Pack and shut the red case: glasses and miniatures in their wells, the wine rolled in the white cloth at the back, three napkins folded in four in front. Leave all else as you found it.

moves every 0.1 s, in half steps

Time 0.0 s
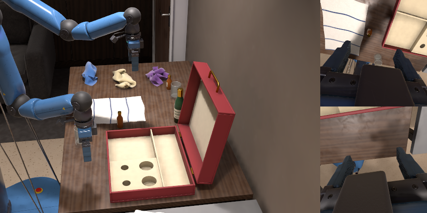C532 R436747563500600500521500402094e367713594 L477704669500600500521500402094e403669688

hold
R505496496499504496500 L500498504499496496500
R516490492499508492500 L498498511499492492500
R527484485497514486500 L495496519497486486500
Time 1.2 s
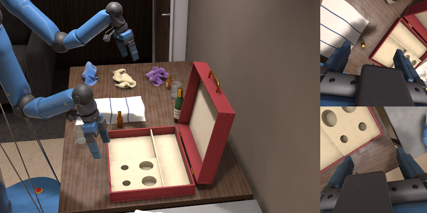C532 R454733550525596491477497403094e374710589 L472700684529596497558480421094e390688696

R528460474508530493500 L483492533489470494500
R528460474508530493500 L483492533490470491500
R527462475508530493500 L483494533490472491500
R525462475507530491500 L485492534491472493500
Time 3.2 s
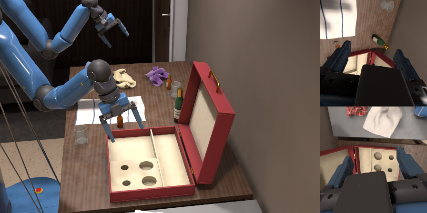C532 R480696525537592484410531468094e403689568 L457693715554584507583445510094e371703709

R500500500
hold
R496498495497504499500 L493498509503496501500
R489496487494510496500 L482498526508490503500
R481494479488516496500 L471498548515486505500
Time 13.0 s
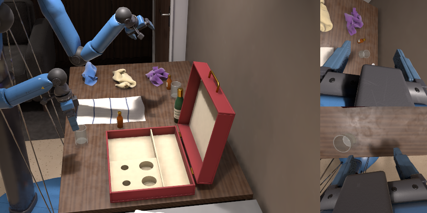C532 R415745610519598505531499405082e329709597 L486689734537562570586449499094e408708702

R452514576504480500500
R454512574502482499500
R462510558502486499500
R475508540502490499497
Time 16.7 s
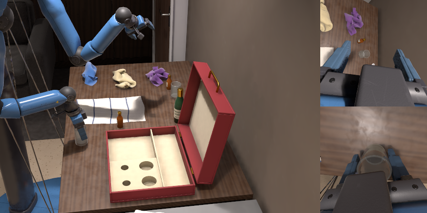C532 R417779636518598508541500409059e340712587 L487689734537562570586449499094e408708702

R500500500500500500495
hold
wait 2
R502478499
R503456497
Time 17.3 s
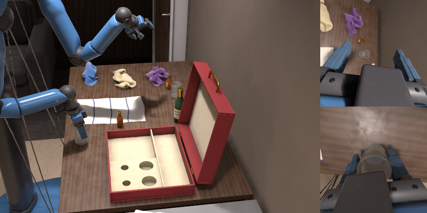C532 R418776636519598509541500409059e340711587 L487689734537562570586449499094e408708702

R509438486500506500500
R520428473500512500500
R533434464500516500500
R543448455499518498500
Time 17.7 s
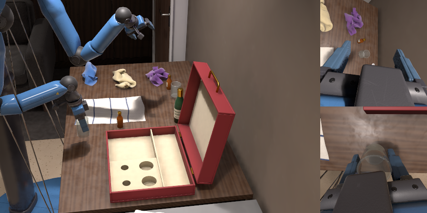C532 R422763630519598508534501406059e339712590 L486689734537562570586449499094e408708702

R554468447499518498500
R560486440498516501500
R564494439498516501500
R566498438498516501500
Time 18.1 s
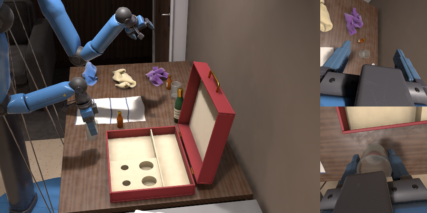C532 R436759616520598505520501402059e346713597 L487689734537562570586449499094e408708702

R568500437499516498500
R568500437499516498500
R566498438498516501500
R566498438498516501500
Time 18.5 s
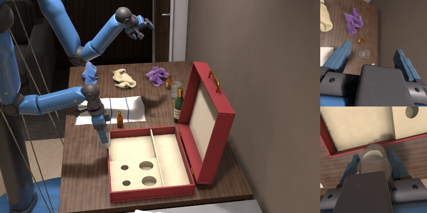C532 R449759604520598503510501400059e358715600 L486689734537562570586449499094e408708702

R566500438499518498500
R568500437499518498500
R566498438500516500500
R566496438500516500500
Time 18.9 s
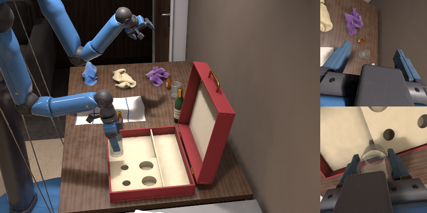C532 R464759591520598500497501400059e373714599 L487689734537562570586449499094e408708702

R566498438497516499500
R566498438497516499500
R564498439500516500500
R564498439500516500500
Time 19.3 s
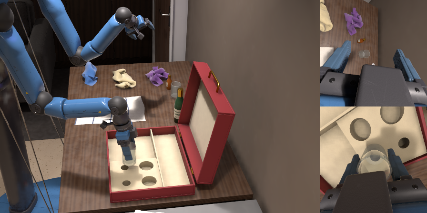C532 R480760575520598497483500401059e389710594 L487689734537562570586449499094e408708702

R564498439500516500500
R564498439500516500500
R562508444499514498500
R554518451499510498500
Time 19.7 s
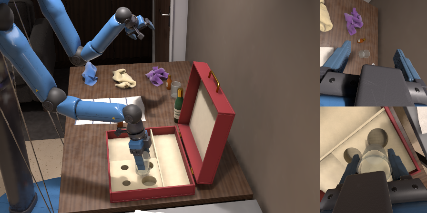C532 R494762562519598495473501404059e404702588 L487689734537562570586449499094e408708702

R537524468499506498500
R521526483
R509516495
hold
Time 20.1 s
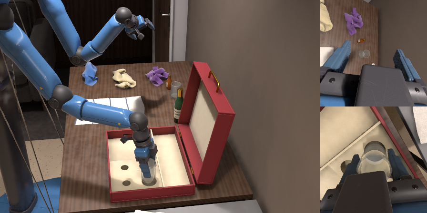C532 R499766558520598494471500404059e411697585 L487689734537562570586449499094e408708702

R499498503
hold
hold
R502502499
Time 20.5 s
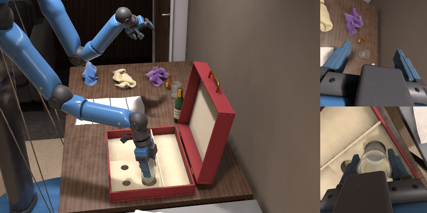C532 R499766558520598494471500404059e411697585 L487689734537562570586449499094e408708702

R504506499
R504508499
R500508500
R498506501
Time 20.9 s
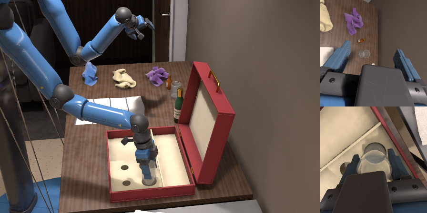C532 R499768558520598494471500404059e412696584 L487689734537562570586449499094e408708702

R498506501
R500506500
R500506500
R500504500
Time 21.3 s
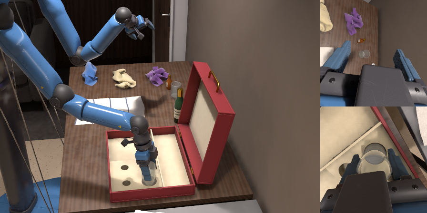C532 R499770558520598494471500404059e412696584 L487689734537562570586449499094e408708702

R500504500
hold
hold
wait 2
R498504501
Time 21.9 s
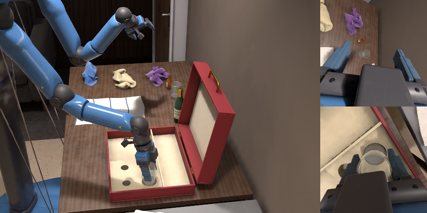C532 R499771558520598494471500404059e413696584 L487689734537562570586449499094e408708702

R498510501
R500510500
R500510500
R500510500
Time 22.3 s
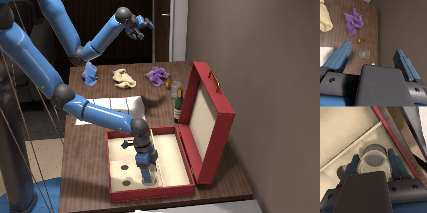C532 R499773558520598494471500404059e414695584 L487689734537562570586449499094e408708702

R498512501
R498512501
R498510501
hold
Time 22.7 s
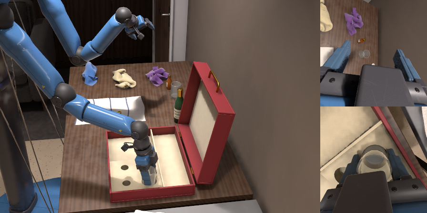C532 R499776558520598494471500404059e414695584 L487689734537562570586449499094e408708702

R500500500
hold
hold
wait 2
R500498500500500500515
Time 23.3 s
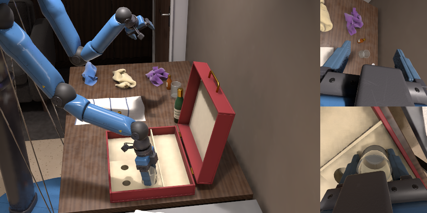C532 R499776558520598494471500404059e415694584 L487689734537562570586449499094e408708702

hold
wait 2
R498500501
hold
hold
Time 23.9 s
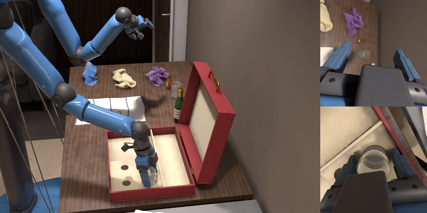C532 R499776558520598494471500404074e415694584 L487689734537562570586449499094e408708702

hold
R496478501
R494454502
R490434506
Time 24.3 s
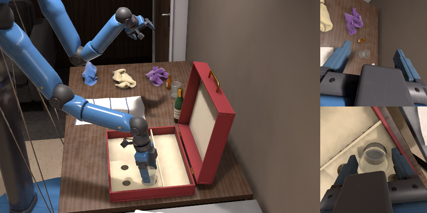C532 R499771558520598494471500404074e412696584 L487689734537562570586449499094e408708702

R486426514
R479438534499494503500
R475458552500486504497
R472478571500480504500
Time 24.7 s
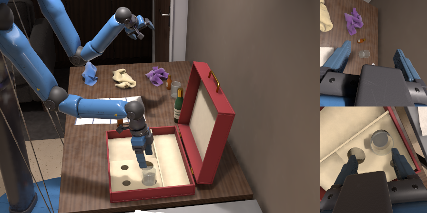C532 R495758565519598495476500403074e406701588 L486689734537562570586449499094e408708702

R468492583500480504500
R464498589500478504500
R465498591501478504500
R465498591501478504500
